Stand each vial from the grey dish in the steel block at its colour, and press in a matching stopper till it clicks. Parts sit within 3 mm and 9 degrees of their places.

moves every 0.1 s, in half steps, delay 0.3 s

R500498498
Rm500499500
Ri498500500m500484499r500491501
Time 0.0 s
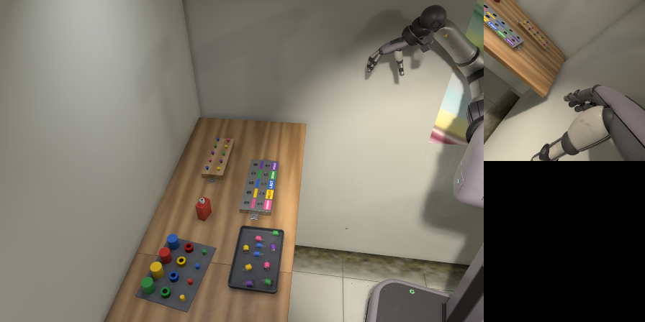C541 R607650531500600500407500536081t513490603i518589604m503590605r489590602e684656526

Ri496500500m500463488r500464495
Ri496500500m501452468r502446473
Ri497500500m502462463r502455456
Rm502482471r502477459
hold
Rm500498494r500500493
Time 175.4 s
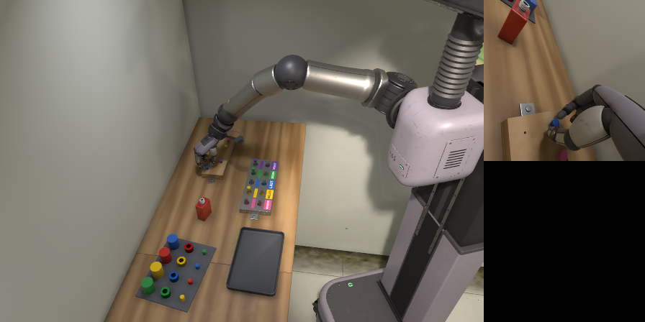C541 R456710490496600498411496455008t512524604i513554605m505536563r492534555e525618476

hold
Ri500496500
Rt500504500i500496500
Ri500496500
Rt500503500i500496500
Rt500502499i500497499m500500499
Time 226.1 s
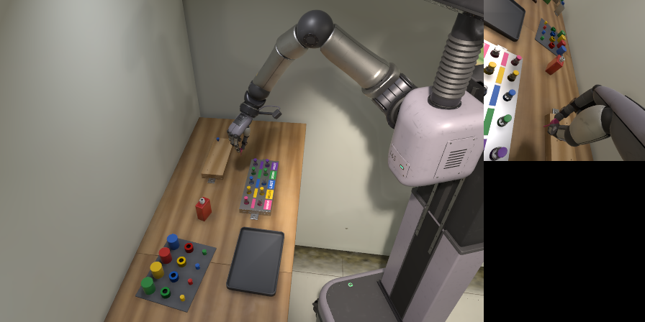C541 R488692485496600497425496433002t513528605i514548606m506538554r492536548e541589476

R544524382
R540526393
R533530411
R526528430
R519522456
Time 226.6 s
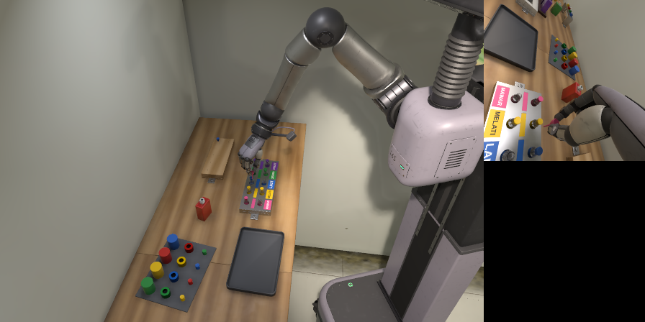C541 R497695460497600497426496433002t513528605i514548606m506538554r492536548e543586464

hold
hold
hold
hold
R500506498
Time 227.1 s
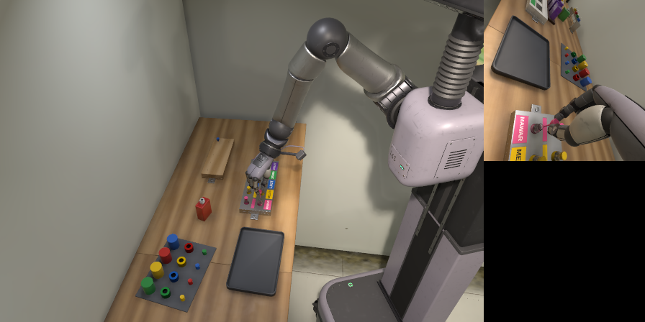C541 R501700449497600497426496433002t513528605i514548606m506538554r492536548e542588458

R498514498t502509497i500491497
R498522498
R500524500
R500524500
R502524500
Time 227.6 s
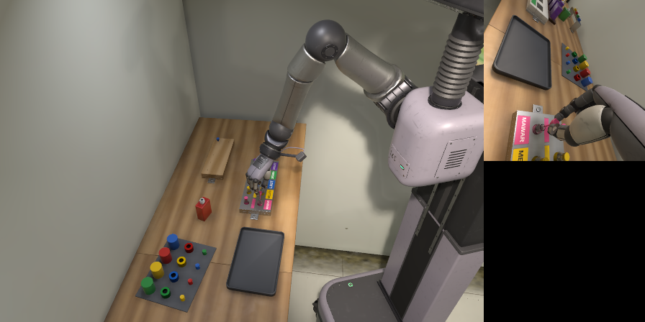C541 R500702449497600497426496433001t514529605i513548606m506538554r492536548e541590457

R502520498
R502516498
hold
hold
hold
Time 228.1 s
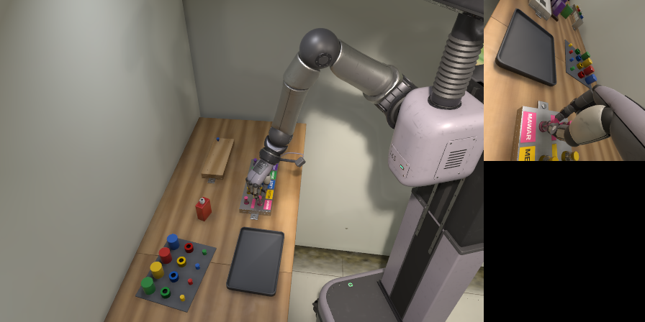C541 R500706449497600497426496433001t514529604i513548606m506538554r492536548e538594457

hold
R502502500
R500504500
R500506500
R500506498t500508498
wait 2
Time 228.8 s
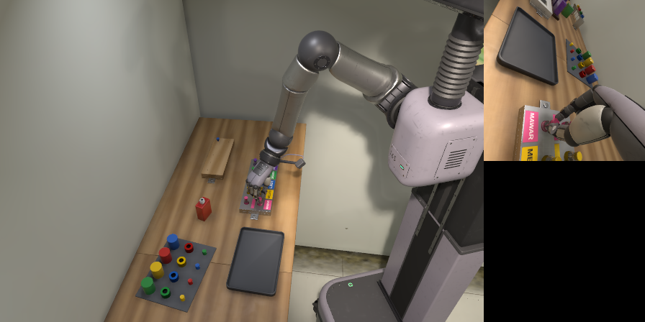C541 R500707449497600497426496433001t514529604i513548606m506538554r492536548e537595456

hold
R502500500t500504499i501495499
Rt501500500i500501500
R502498500t500498500i500502500
Rt500497500i500503500
R502496498t500496500i500503500
R502492498t499494500i499508500m500500502r500499502
R502478498t499497500i499506499m500498503r500499504
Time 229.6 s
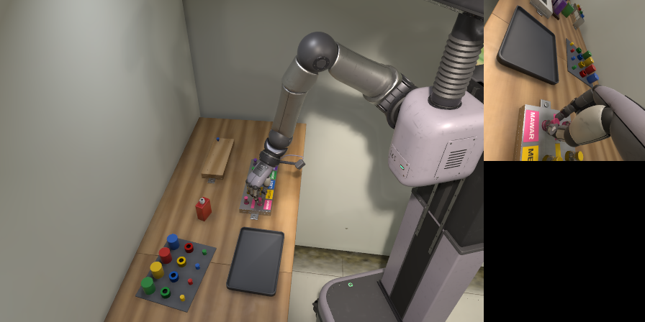C541 R500708449497600497426496433004t514527605i513550606m506538554r492536548e537595456

R500464502m500499503r500499504
R490454524500504500500m500498504r500499504
R477454551500506500500r500499503
R460462582500508500500m500499503r500499503
R450470604500510500500i500499500
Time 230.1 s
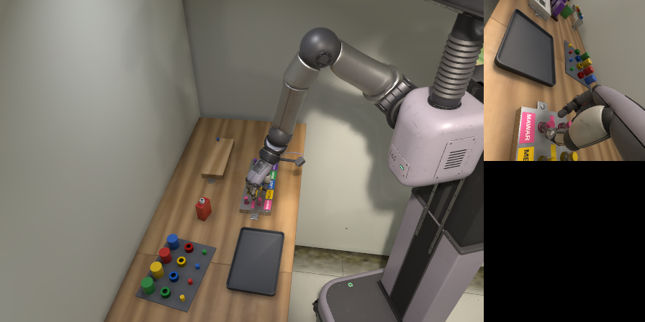C541 R500704449497600497426496433011t513522605i512557605m506536557r492535552e539593457

R442478618500512500500m499500502e491506573
R441484624500512500500
R441488626502512500500
R441490626502512500500m500501501
R439494627502512500500
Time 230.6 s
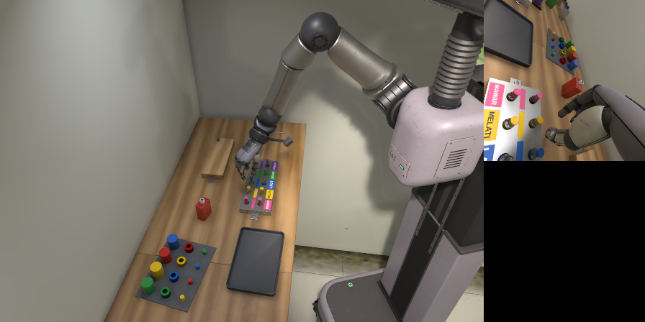C541 R490697470497600497421496439010t513523605i512556605m505535560r492534555e539590472

R439496627500512500500
R439498627500512502500m500501501
R441500626500510502500m500501501
R441504626502510502500
R441508624502512500500
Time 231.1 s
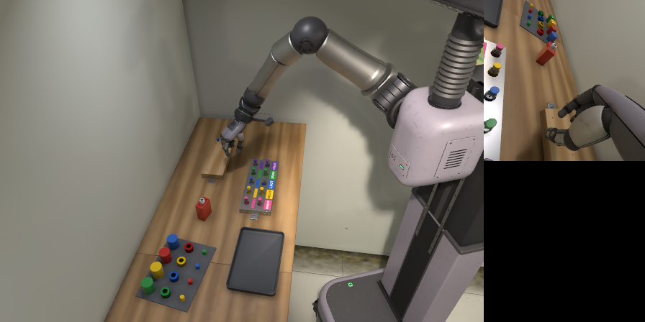C541 R477696496497600497416496446011t513523605i513556605m505536561r492534555e535597483

R444510620502512500500
R448512609500510502500
R459520589500508502500
R469526564500506502500
R482522538
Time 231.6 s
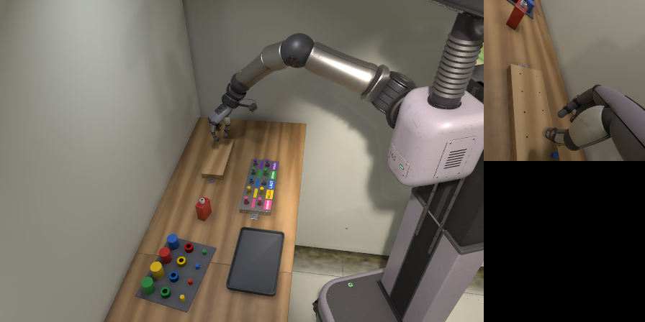C541 R466698521497600498412496452011t513523605i513556605m505536562r492534555e530614493

hold
hold
hold
hold
R509514496t499502500
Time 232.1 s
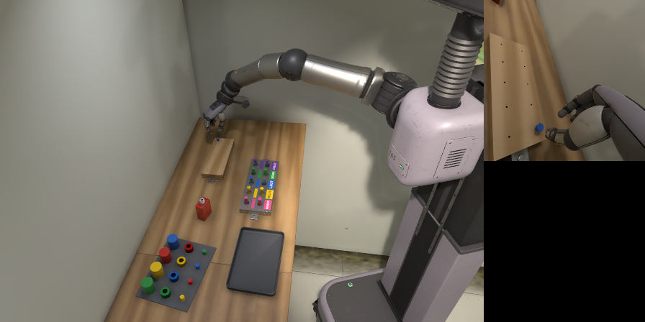C541 R462702530497600498411496454011t513523605i513556605m505536562r492534555e530624499

R515530493t499501500i500499500
R515540493
R509538494
R506526497i500499500
hold
hold
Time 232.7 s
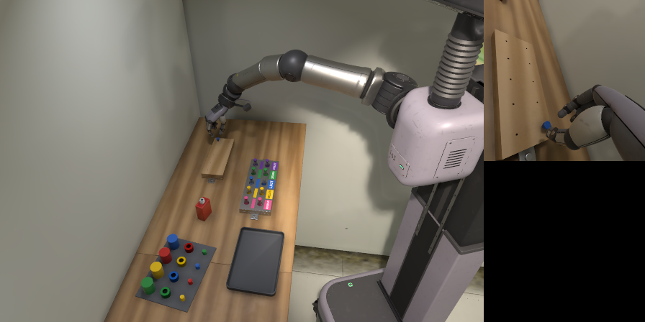C541 R463707529496600498411496454010t512524605i513556605m505536562r492534555e530626499

hold
hold
Rt500506500i500495500
hold
Rt500506500i500495500
Rt500506500i501495500
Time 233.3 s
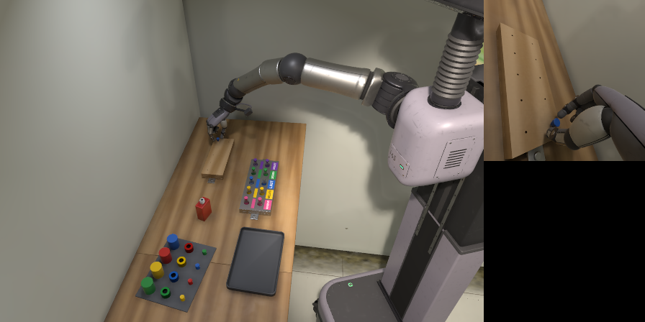C541 R463710529496600498411496454009t512524605i513555605m505536562r492534555e530628499

Rt500502499i500498499
Rt501506498i501494498m500500499r500500499
Rt501508497i501492497m500500497r500500497
Ri501493498
Ri501493498m500500497
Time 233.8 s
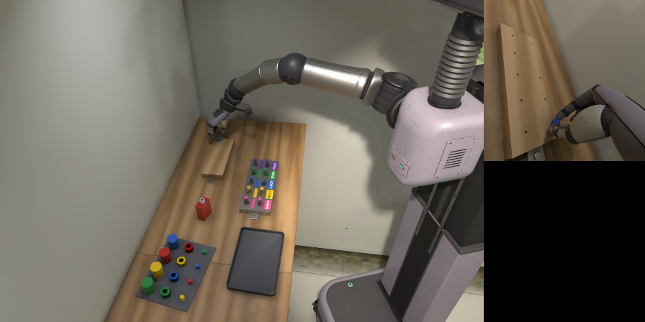C541 R463709529496600498411496454002t512529605i513551606m505537562r492534555e530628499

Rm500500497r500500498
Rr500500498
hold
Rm500500497r500500498
hold
R502496498
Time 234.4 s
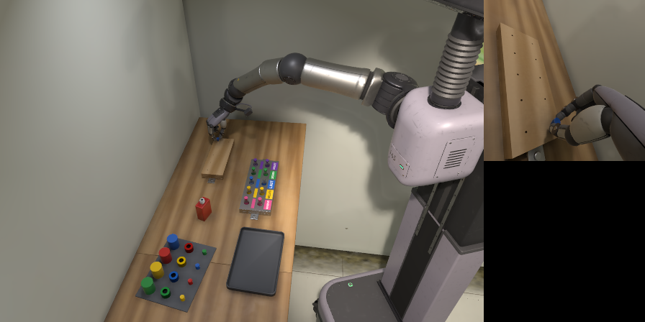C541 R463710529496600498411496454001t513530604i513550605m505537557r492534551e530628499

R502488498r500501499
R502476498
R502462498
R505452495e506460497
R516446477m500501499r500501499e508436486
R534446453500502500500
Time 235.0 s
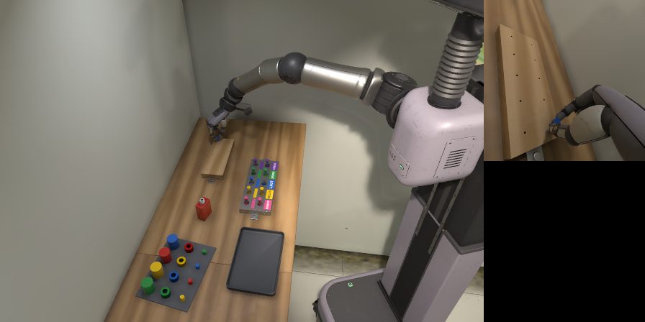C541 R463708529496600498411496454001t513530604i513550605m505537555r492534549e530625499

R555454423
R574464400
R583474384
R588482379
R592490376e541416458
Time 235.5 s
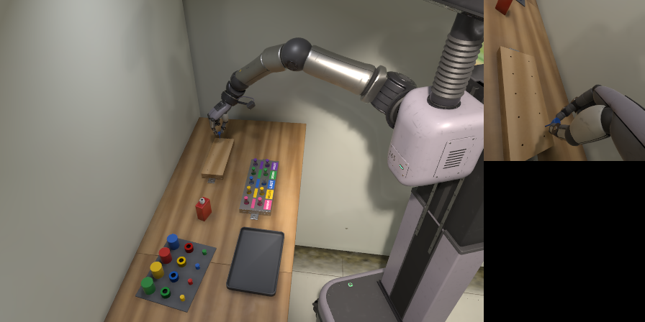C541 R469698521496600498411495455001t513530604i513550605m506538554r492535548e532608493

R592496376
R592500376
R590504376
R587510381
R582514390
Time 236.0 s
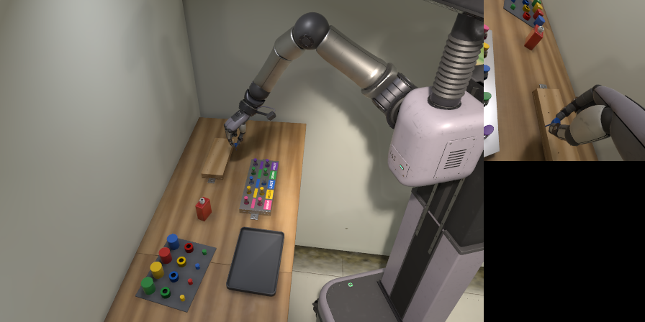C541 R485695497495600498411495455001t513530604i513550605m506538554r492536548e540591483

R569520409
R553522430
R533518456
hold
R506502491
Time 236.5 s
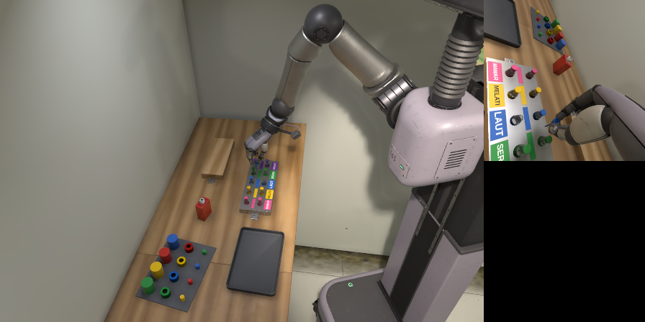C541 R501698475496600498411496455001t513530604i513550605m506538554r492536548e542586471

hold
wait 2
R504506499
R504516501
R505524503
R502526502
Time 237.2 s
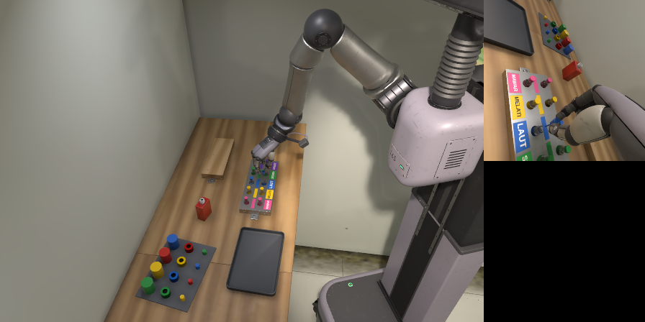C541 R504700471496600498411496455001t513530604i513550605m506538554r492536548e542587469

R502526500
R502524498
R502520498
R502516498
hold
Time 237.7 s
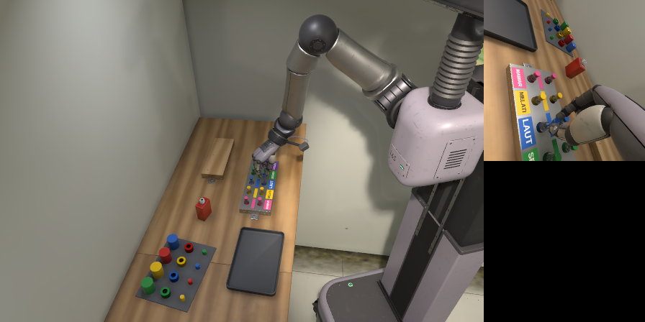C541 R505705471496600498411496455001t513530604i513550605m506538554r492536548e538591469

hold
hold
hold
R502500498
R502504498
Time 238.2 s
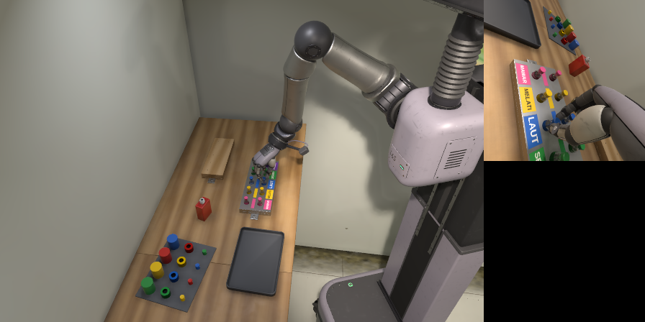C541 R505707471496600498411496455001t513530604i513550605m506538554r492536548e537593469

R502506498
R500506498
hold
hold
R502502500
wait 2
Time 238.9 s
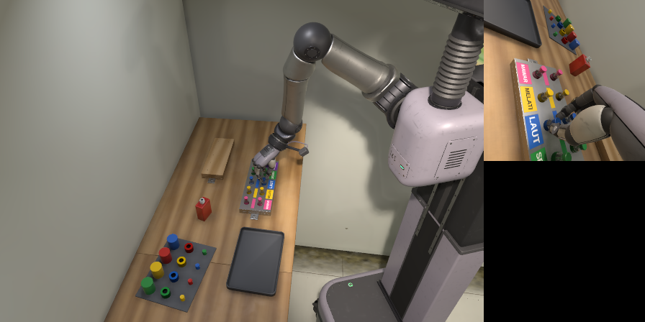C541 R505708471496600498411496455001t512530604i513550605m506538554r492536548e536594469

R502500498t501503499i501496499
Rt500499500i500499500
Rt500498500i500502500
Rt500497500i499503500
R502496500t500497500i499504500
R502492498t500492500i499508500m500500502r500499502
R502480498t500486500i500513500m500499504r500499504
R500468500m500500504r500499505
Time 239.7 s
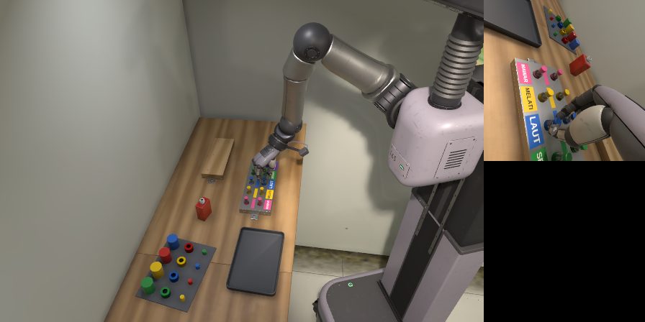C541 R505708471496600498411496455005t512528604i513552605m506538554r492536548e536594469

R497450505502500500500m500499505r500499505
R490436512502500498500m500500504e545446510
R480422524m500499504
R468416536501500496500r500500501
R462420547503500495500
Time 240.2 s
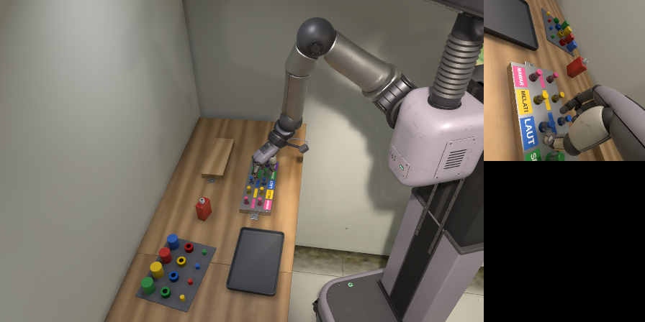C541 R504703471496600498411496455024t512514604i513565605m506537559r492534554e541588470

R457432552
R458452552504500497500
R463474545504500497500
R475488529
hold
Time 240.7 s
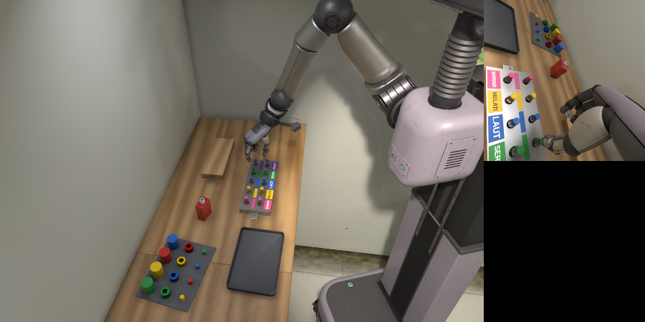C541 R498688480499600499411499455025t512513604i513566605m506536562r492534555e550580479

hold
hold
hold
hold
hold
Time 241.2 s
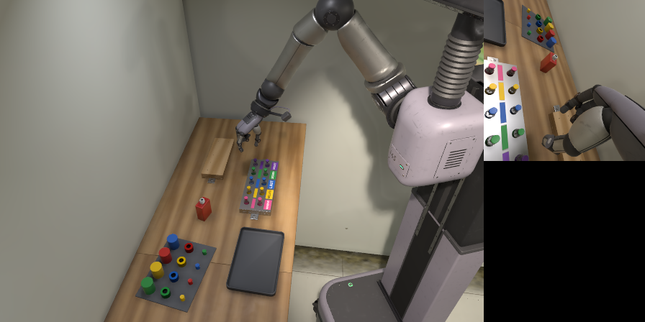C541 R493686485500600500411500455025t512513604i513566605m506536562r492534555e550580480

hold
hold
hold
hold
hold
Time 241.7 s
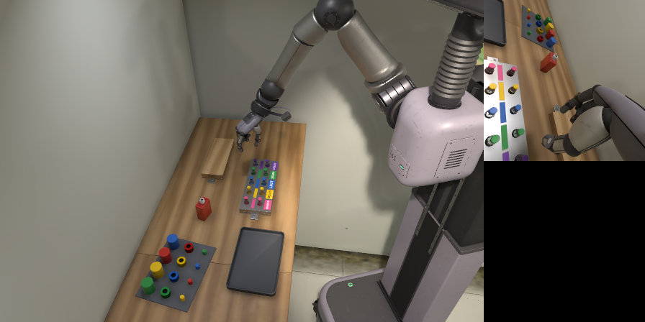C541 R493686485500600500411500455025t512513604i513566605m506536562r492534555e550580480

hold
hold
hold
hold
hold
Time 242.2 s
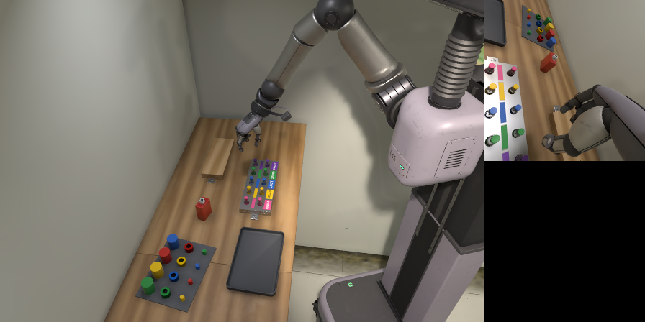C541 R493686485500600500411500455025t512513604i513566605m506536562r492534555e550580480

done
